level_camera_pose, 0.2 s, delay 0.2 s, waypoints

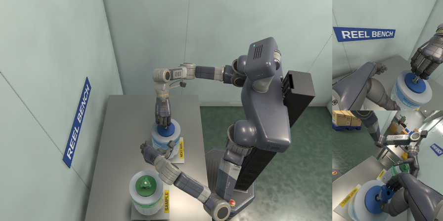R 4 989 693, 0 100 0, 8 0 -100, 39, tips 15 18 124, 21 72 125, 4 71 125, -12 76 121, -27 68 109. L -39 999 544, 24 70 67, 94 0 -34, 96, tips 15 14 122, 21 -107 123, 4 -108 124, -12 -107 121, -28 -104 103. Base. Camera 1311, 0 79 61, 100 0 0
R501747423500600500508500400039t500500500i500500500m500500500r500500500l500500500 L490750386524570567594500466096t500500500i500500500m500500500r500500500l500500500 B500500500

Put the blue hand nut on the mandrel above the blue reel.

R500751424500600500506500400024t501522495i499487497m500494498r500498500l500501500 L490749386524571566594500466096t500501500l500498499 B500501500
